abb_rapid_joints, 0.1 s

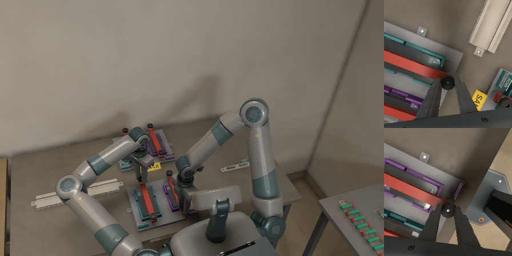R joints 149 7 -125 133 136 -42 163, 351 -17 70, 0 1 -100, -98 -21 0, 29. L joints 96 27 -78 101 98 -103 -169, 578 99 72, 0 0 -100, 90 43 0, 29. Torso joints 507. Base. Camera -544 415 1379, 68 -34 -65, -41 -91 5
T_ROB_R: MoveAbsJ [149.3,6.6,-125.0,132.5,135.7,-42.4,163.0], vmax, fine, tool0;
T_ROB_R: g_MoveTo 28.9;
T_ROB_L: MoveAbsJ [96.1,27.3,-78.2,101.4,98.4,-103.0,-169.0], vmax, fine, tool0;
T_ROB_L: g_MoveTo 28.9;
Set_torso [507.4];
Set_base [0.0,0.0,0.0];

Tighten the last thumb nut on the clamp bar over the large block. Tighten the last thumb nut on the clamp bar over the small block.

T_ROB_R: MoveAbsJ [148.8,6.9,-124.5,132.4,135.3,-43.0,161.7], vmax, fine, tool0;
T_ROB_R: g_MoveTo 0.0;
T_ROB_L: MoveAbsJ [96.2,27.4,-78.3,101.4,98.5,-103.0,-167.4], vmax, fine, tool0;
T_ROB_L: g_MoveTo 0.0;
